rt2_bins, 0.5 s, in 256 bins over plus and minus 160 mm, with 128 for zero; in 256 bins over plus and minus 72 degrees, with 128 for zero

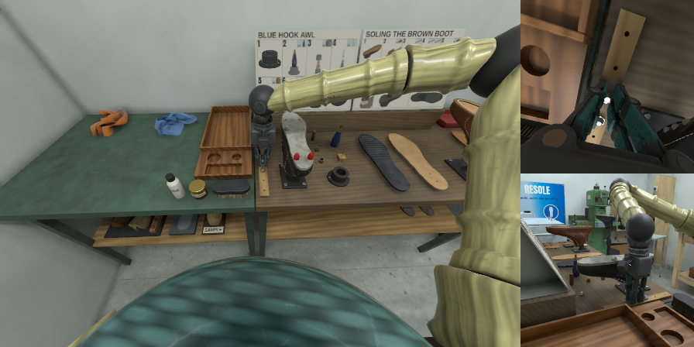R 616 67 32, -1 0 -100, 17 -99 0, 12. Camera 128 10 501, 66 9 -75, 13 -99 0

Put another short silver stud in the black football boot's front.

0 128 128 160 128 128 171 255
